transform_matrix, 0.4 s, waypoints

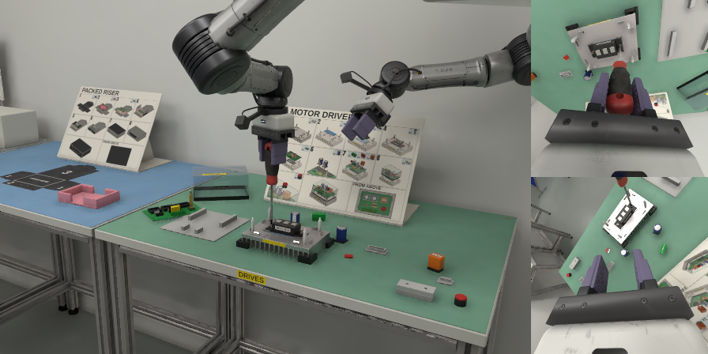R 428 -25 1107, -6 72 -69, 96 -14 -23, 42. L 458 190 1061, -1 -1 -100, 99 14 -1, 33. Base. Camera -542 782 1349, 83 -48 -28, -49 -87 1
right matrix: 0.260 0.964 -0.064 0.428 0.682 -0.136 0.718 -0.025 0.684 -0.230 -0.693 1.107; gripper: 0.042
left matrix: -0.141 0.990 -0.012 0.458 0.990 0.141 -0.008 0.190 -0.006 -0.014 -1.000 1.061; gripper: 0.033
base: 0.000 0.000 0.000

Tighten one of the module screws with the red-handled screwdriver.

right matrix: 0.260 0.964 -0.064 0.428 0.682 -0.136 0.718 -0.025 0.683 -0.230 -0.693 1.107
left matrix: 0.723 0.691 -0.009 0.456 0.691 -0.723 -0.002 0.191 -0.008 -0.005 -1.000 1.059; gripper: 0.020
